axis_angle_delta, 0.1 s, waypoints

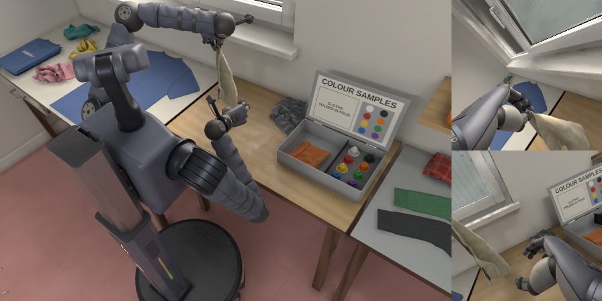R 468 -9 173, 54 68 -50, 80 -60 6, 44, tips 15 17 124, 24 77 126, 6 76 125, -10 40 66, -21 39 59. L 559 115 354, 13 22 -97, -45 -86 -25, 0, tips 16 -49 121, 24 -56 125, 5 -49 122, -10 -43 56, -22 -42 51. Base. Camera -259 -649 1006, 47 47 -75, 61 -79 -11

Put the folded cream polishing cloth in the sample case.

right position: 0.4 1.3 0.5; rotation: 0.70 0.42 -0.58 11.9; gripper: 4.5; thumb: 0.0 -0.1 0.0; index: 0.0 0.0 0.0; middle: 0.0 -0.1 0.0; ring: 0.1 0.0 0.0; little: 0.0 0.0 0.0
left position: 0.4 0.1 0.0; rotation: -0.01 0.00 1.00 10.6; thumb: 0.2 -1.5 -0.8; index: -0.3 1.4 -0.6; middle: 0.0 0.7 -0.4; ring: 0.0 0.0 0.0; little: 0.1 0.1 0.1
base: 0.0 0.0 0.0
